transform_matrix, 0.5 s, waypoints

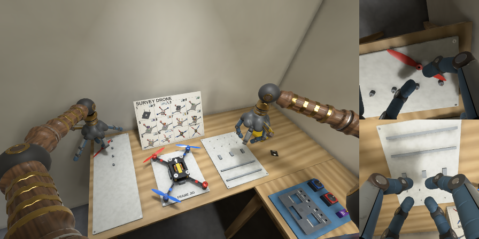R 552 -399 190, 0 0 -100, 80 61 0, 38, tips 0 -29 179, 29 0 179, 0 29 179, -29 1 179. L 858 351 38, 0 0 -100, 83 55 0, 24, tips 0 22 163, 146 0 158, 0 -22 163, -146 0 158. Base. Camera 116 170 852, 68 -28 -68, -33 -94 6
right matrix: -0.605 0.796 0.003 0.552 0.796 0.605 -0.001 -0.399 -0.003 0.002 -1.000 0.190; gripper: 0.038; thumb: 0.000 -0.029 0.179; index: 0.029 0.000 0.179; middle: 0.000 0.029 0.179; ring: -0.029 0.001 0.179
left matrix: -0.551 0.835 -0.002 0.858 0.835 0.551 -0.002 0.351 0.000 -0.003 -1.000 0.038; gripper: 0.024; thumb: 0.000 0.022 0.163; index: 0.146 0.000 0.158; middle: 0.000 -0.022 0.163; ring: -0.146 0.000 0.158
base: 0.000 0.000 0.000

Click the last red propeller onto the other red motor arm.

right matrix: -0.605 0.796 0.003 0.552 0.796 0.605 -0.001 -0.399 -0.002 0.002 -1.000 0.190; gripper: 0.039; middle: -0.001 0.030 0.179; ring: -0.029 0.000 0.179
left matrix: -0.552 0.834 -0.001 0.858 0.834 0.552 -0.001 0.351 0.000 -0.001 -1.000 0.010; index: 0.145 0.000 0.157
